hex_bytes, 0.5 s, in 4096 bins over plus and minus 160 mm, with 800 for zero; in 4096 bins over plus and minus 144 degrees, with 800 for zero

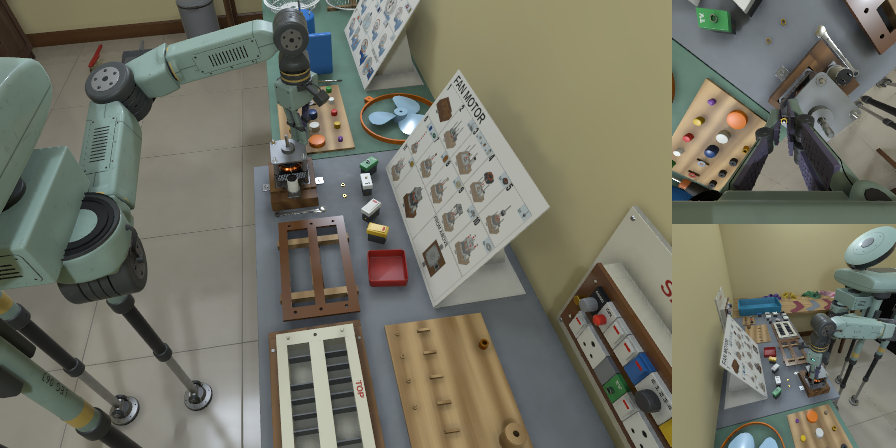R -103 638 845, 0 100 0, -65 0 -76, 7. Base. Camera 770, -3 75 66, 100 4 0

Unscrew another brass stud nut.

7E27B97FF7FE8044AEF5E800800800
